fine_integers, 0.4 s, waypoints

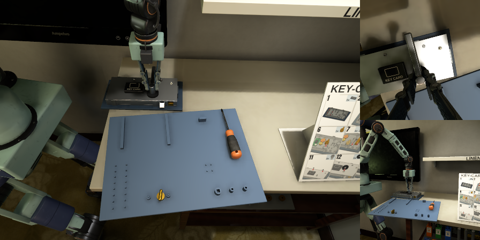R 334 290 87, 0 1 -100, 98 18 0, 21. Base. Camera 506 -228 613, -7 59 -81, 99 17 3
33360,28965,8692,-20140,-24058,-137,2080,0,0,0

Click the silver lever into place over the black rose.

33368,28971,8244,-20013,-24154,-179,1248,-8,1,1
